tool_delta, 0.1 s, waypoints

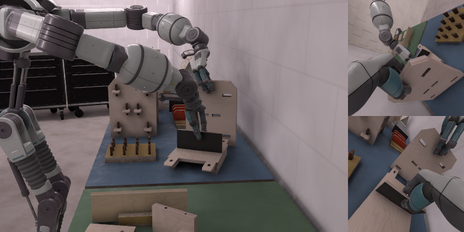R 97 446 1351, 20 98 -7, 35 0 94, 4, tips 22 46 153, 34 70 154, 9 70 154. L 157 294 1540, 47 87 -16, 32 0 95, 19, tips 22 -39 153, 34 -79 154, 9 -79 154. Base. Camera 565, 0 26 96, 100 1 0

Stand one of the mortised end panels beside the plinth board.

R500499502500500500496t504520493i498492497m499488494 L502493499501500503485t498479493i498510497m499512495 B500500500
